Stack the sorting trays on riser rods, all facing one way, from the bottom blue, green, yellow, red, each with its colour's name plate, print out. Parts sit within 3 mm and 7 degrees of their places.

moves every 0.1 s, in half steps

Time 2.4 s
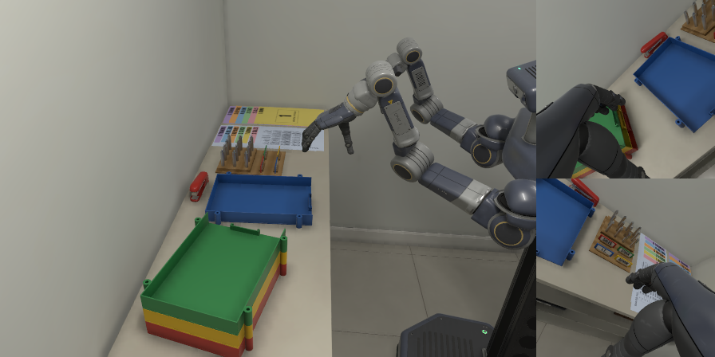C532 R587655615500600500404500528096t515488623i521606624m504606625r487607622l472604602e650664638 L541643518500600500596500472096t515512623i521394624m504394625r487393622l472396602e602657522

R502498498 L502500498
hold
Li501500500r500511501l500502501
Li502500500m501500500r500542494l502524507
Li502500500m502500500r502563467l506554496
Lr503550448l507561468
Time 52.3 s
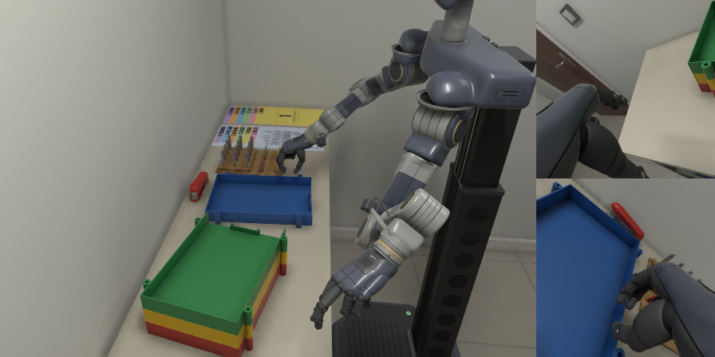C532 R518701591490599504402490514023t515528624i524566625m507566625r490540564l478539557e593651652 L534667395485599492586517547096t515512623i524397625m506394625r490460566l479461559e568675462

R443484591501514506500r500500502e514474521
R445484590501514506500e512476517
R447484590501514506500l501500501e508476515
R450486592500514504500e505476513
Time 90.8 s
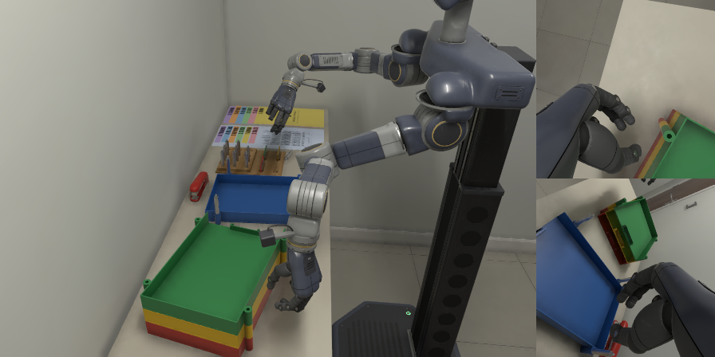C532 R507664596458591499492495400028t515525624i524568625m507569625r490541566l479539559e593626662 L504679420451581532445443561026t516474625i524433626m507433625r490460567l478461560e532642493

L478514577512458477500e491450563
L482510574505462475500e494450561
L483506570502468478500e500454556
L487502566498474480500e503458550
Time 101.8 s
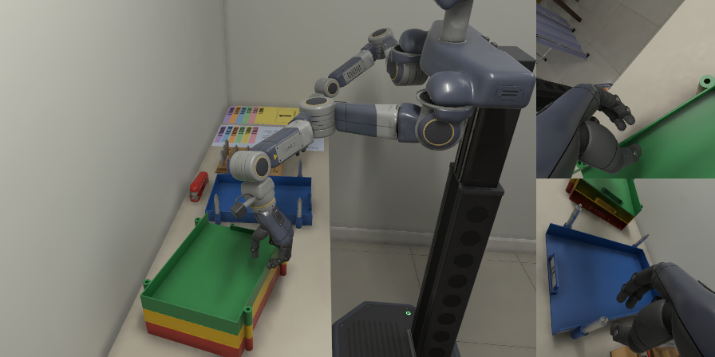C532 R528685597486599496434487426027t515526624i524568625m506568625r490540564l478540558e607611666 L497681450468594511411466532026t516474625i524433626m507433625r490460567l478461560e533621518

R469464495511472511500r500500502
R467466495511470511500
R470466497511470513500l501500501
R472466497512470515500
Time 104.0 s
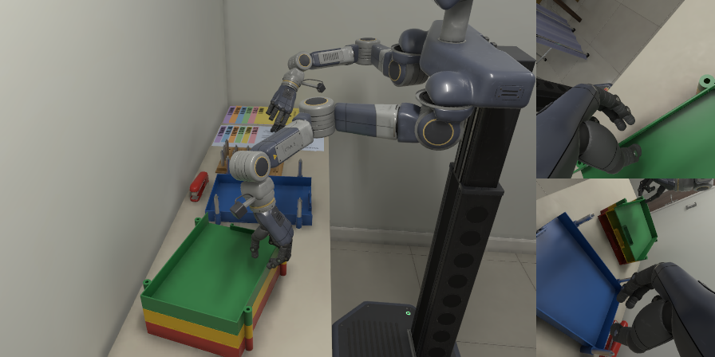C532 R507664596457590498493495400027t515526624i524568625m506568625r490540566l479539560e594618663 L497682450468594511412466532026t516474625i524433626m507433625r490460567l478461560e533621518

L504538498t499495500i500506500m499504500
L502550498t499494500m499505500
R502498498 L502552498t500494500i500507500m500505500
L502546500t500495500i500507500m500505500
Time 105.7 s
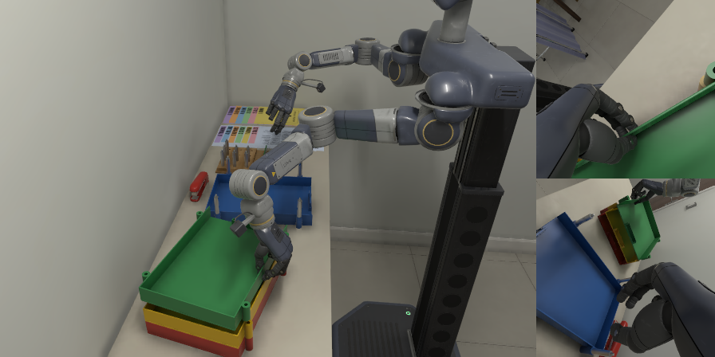C532 R507664596457590498493495400027t515526624i524568625m506568625r490540566l479539560e594618663 L498692450469594511411467532000t515460624i524447626m506446624r490460561l479460555e534627517

L502458498r500499497l500499498
L502468498
L504482498
Lr500499498l500499498
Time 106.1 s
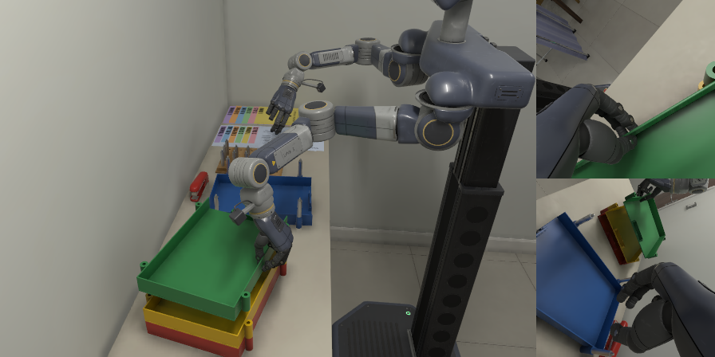C532 R507664596457590498493495400027t515526624i524568625m506568625r490540566l479539560e594618663 L498685449469594511411467532000t515460624i524447626m506447624r490459558l479459553e533624518

hold
hold
L505492508503506506500r499499499
L508484517503512506500
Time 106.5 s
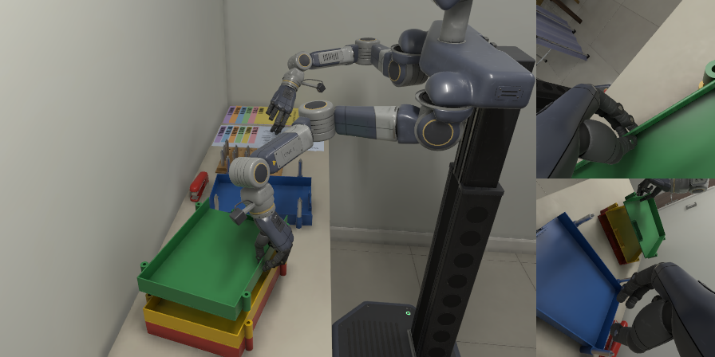C532 R507664596457590498493495400027t515526624i524568625m506568625r490540566l479539560e594618663 L498685450469594511411467532000t515460624i524447626m506447624r490458556l478459551e534624519

L511476531500518504500
L514472541500524504500
L515474549500528504500e527490547
L514480553500532504500e531490549
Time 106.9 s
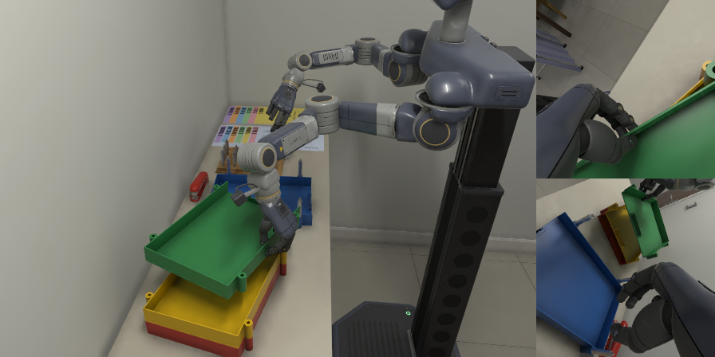C532 R507664596457590498493495400027t515526624i524568625m506568625r490540566l479539560e594618663 L500680459471594517419466548000t515460624i524447626m506447624r490458556l478459551e539622528

L508488555502532504500e533496545
L502494556502532502500e535500543
L500496558502534502500e537502540
L498498561502534502500e539500540
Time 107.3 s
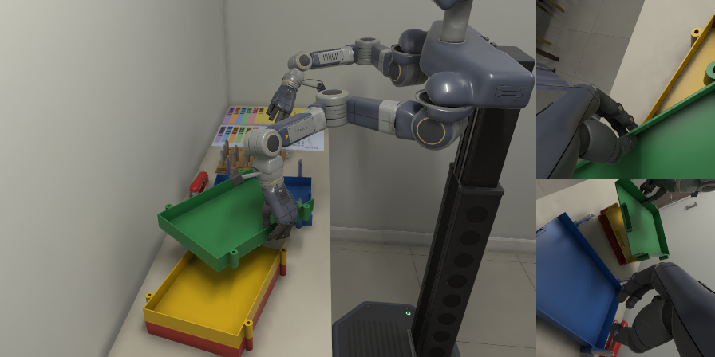C532 R507664596457590498493495400027t515526624i524568625m506568625r490540566l479539560e594618663 L501679472476594524433466566000t515460624i524447626m506446624r490458556l478459551e547623538

L495496563502532504500e536498534
L495496565502532504500t504464480r500499500e535500530
L493496565502532504500e535498528
L491498567504532502500e533494527
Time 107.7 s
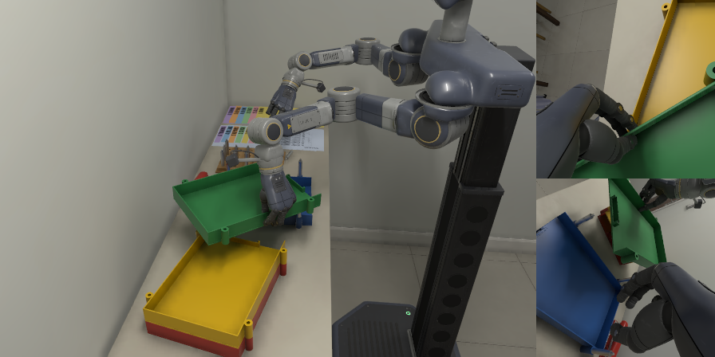C532 R507664596457590498493495400027t515526624i524568625m506568625r490540566l479539560e594618663 L500679487482594529452466581000t515460624i524447626m506446624r490457556l478459551e556623546

L491498569504534502500e531494523
L490496572504534502500e530496521
L488496574504532502500e530498519
L488496576504532502500e530500517
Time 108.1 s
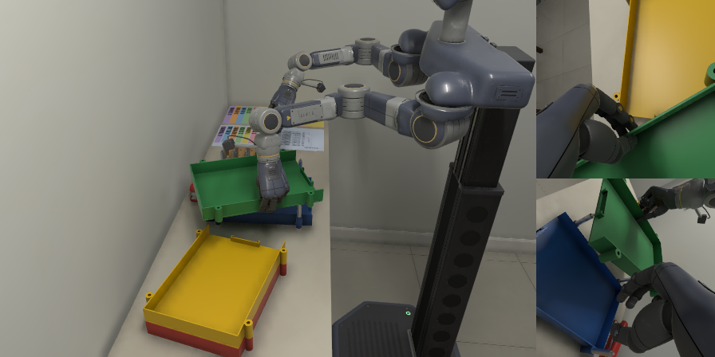C532 R507664596457590498493495400027t515526624i524568625m506568625r490540566l479539560e594618663 L497679503491594533473466590000t515460624i524447626m506446624r490457556l478459551e563623551

L484498578502532502500e528496515
L482498578502532502500e521494512
L483496582504532502500e515494508
L483496584504528502500e511490507
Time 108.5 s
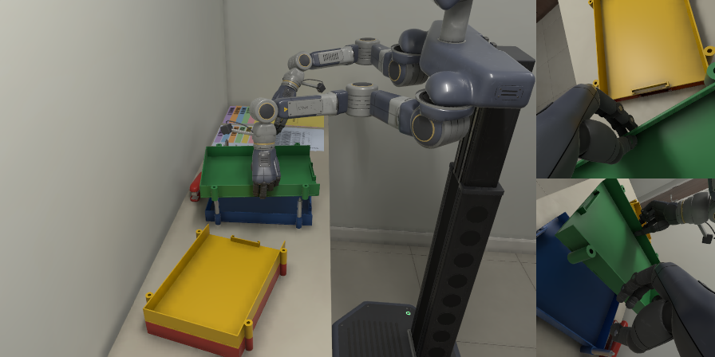C532 R507664596457590498493495400027t515526624i524568625m506568625r490540566l479539560e594618663 L493679521499594534496466594000t515460624i524447626m506446624r490457556l478459551e569623554

L488496578504520502500e509492505
L495496567504514502500e504496504
L501496546e502498502
L505496530e500492502
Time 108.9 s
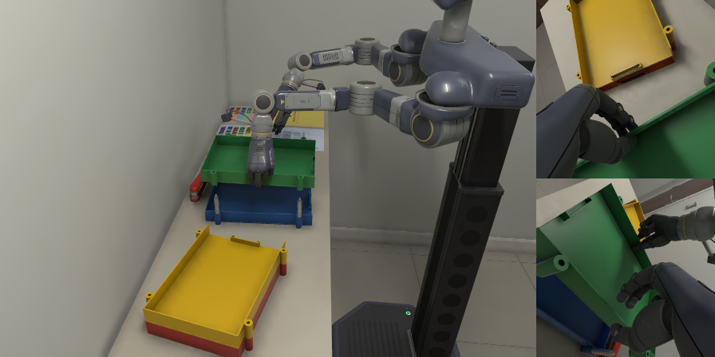C532 R507664596457590498493495400027t515526624i524568625m506568625r490540566l479539560e594618663 L492679536502594533507467594000t515460624i524447626m506446624r490457556l478459551e572622555

L505496513
L504496502506500499500
hold
hold
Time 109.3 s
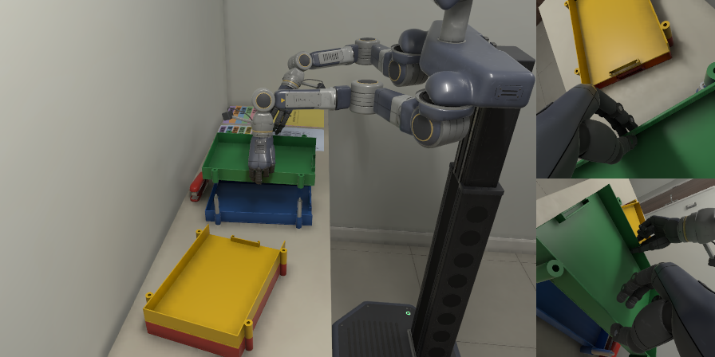C532 R507664596457590498493495400027t515526624i524568625m506568625r490540566l479539560e594618663 L492679539502594534507466594000t515460624i524447626m506446624r490457556l478459551e572621555

hold
hold
R512508495504504500500e502488502
R517522492506508501500t500504500i500496500m500496500e504484502
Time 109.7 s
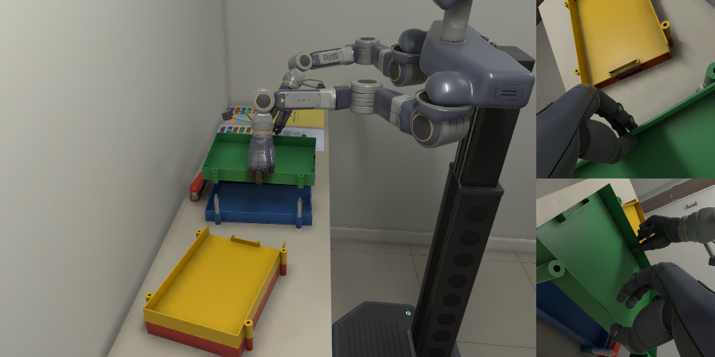C532 R508665596458591500492496400027t515526624i524568625m506568625r490540566l479539560e594616664 L492679539502594534507466594000t515460624i524447626m506446624r490457556l478459551e572621555

R513534493504506502500t500505500i500495500m500495500
R507540493502502502500t500505500i500495500m500495500
R504536496t500504500i500495500m500495500
R504528498t500504500i500495500m500495500
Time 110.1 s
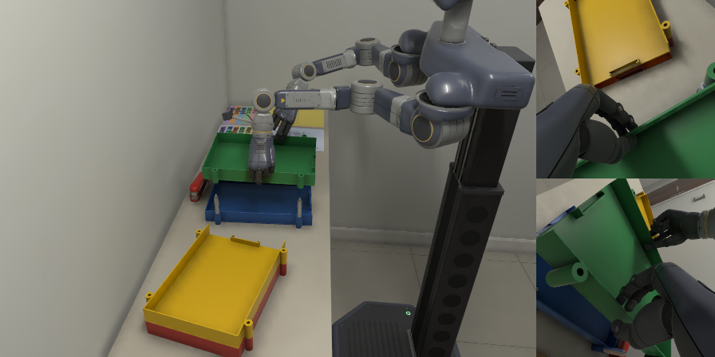C532 R509672596457590503489498401017t515531624i524563625m506563625r490540566l479539560e595619664 L492679538502594534507466594000t515460624i524447626m506446624r490457556l478459551e572622555

R504514498t500504500i500494500m500495500
Rt500504500i500494500m500495500
Rt500504500i500494500m500495500 Lt503464481m499516491
R502498498t500504500i500494500m500495500
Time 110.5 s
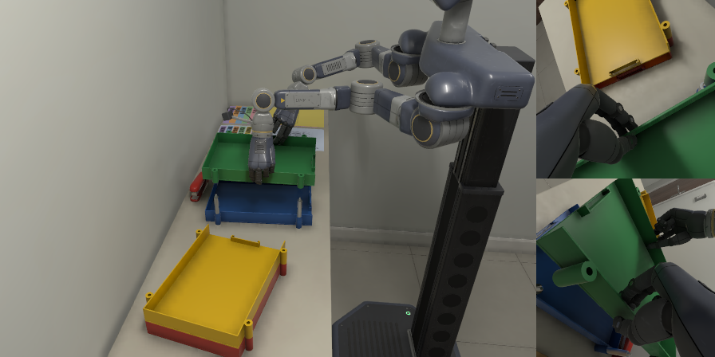C532 R510675596457590503489498401005t515536624i524555626m506556625r490540566l479539560e595620664 L492679538502594534507466594000t515460624i524447626m506446624r490457556l478459551e572622555

Rt500505500i500495500m500495500
R502500498t500505500i500497500m500499500 L502500498
R500510498t500507498i499495498m500496498r500500499 L502508496502498498500
R496522500498498498500t502522490i496488494m499489493r500500497l500500498 L502516496
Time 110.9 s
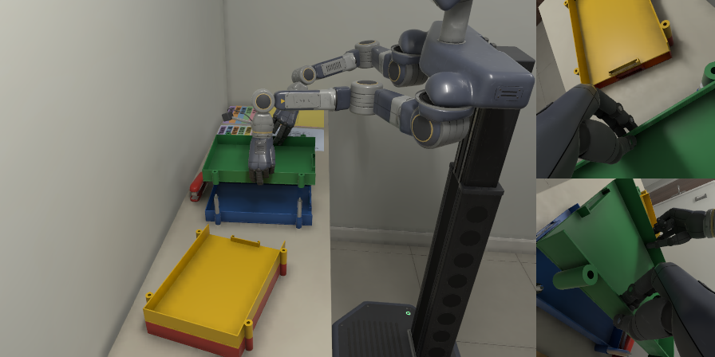C532 R509676596457590503489498401000t515539625i525553626m506554626r490540566l479539560e595621663 L492680538503594534507466594000t514460624i524448626m504446625r490457556l478459551e572622555

R494530501496496498500t504534481i494481490m498482489e493524495 L502520496500496498500
R496530500t506537478i494479489m498481488r500500497l501500497e495524494 L502520498
R498526500498498500500t506536479r500500497e497526494 L502520498500496500500
R498524500498496500500r500500497l501500498e495522494 L504516498
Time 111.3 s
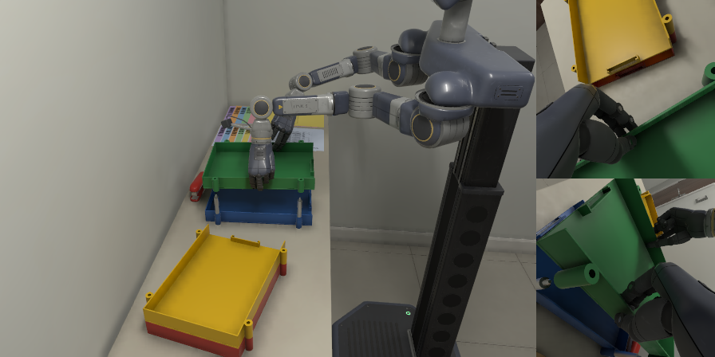C532 R508683596457591500491495401000t515541624i524552626m507553625r490540563l479539557e594626662 L492685538502595531504468595000t514460624i524448626m504446625r490457556l478459551e571625554

R500514498r500500497l500500498e496512496 L504506496
R502502498500500500500r500500497l500500498e498506498
hold
Rr500501497l500501498 L502496498
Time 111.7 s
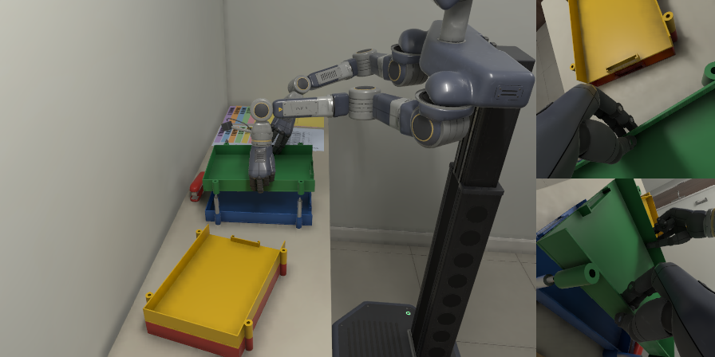C532 R507685596458591498492495400000t515541624i524552626m506553625r490540559l479540554e594628662 L492687538502595531504469595000t514460624i524448626m504446625r490457556l478459551e571626554

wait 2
Rr500501499l500501498 Li494522488
R502496498
hold
Rr499501499
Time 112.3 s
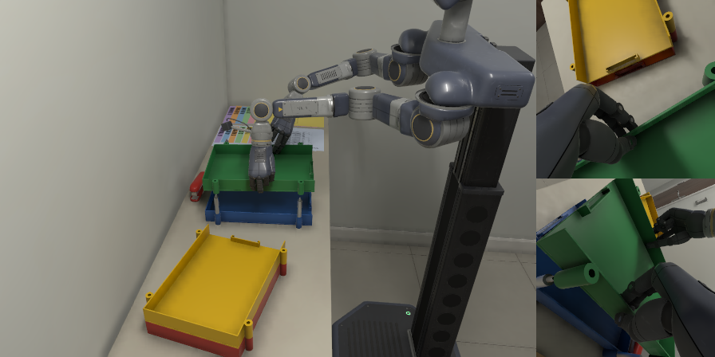C532 R507685596458591498492495400000t515541624i524552626m506553625r490542556l478541551e594628662 L492687538502595531504469595000t514460624i524448625m504447624r490457556l478459551e571626554

hold
hold
R504506496500502502500 L502500498502502502500
R508510495498504504500 L502502496500502504500
R508506495 L502500498502502504500
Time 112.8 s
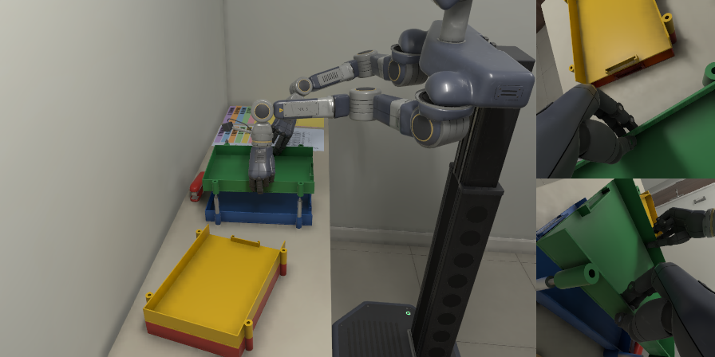C532 R508686596456590498491493401000t515541624i524552626m506553625r490542556l478541551e595629662 L492687538501595530505470595000t514460624i524448625m504447624r490457556l478459551e572627554

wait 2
R502500498
L502498498
R504502498 L502500498
R504506498 L504504498
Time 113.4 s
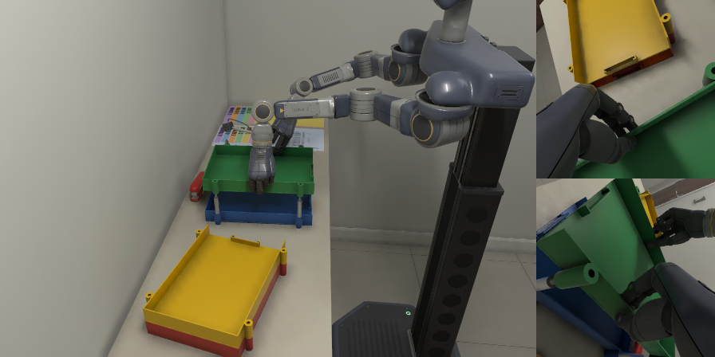C532 R508687596456590498491494401000t515541624i524552626m506553625r490542556l478541551e595630662 L492688538501595530505470595000t514460624i524448625m504447624r490457556l478459551e572627554

R502508498 L504506498502500500500
R502510498 L502508498
R502510498 L502508496
R502510498 L502508496
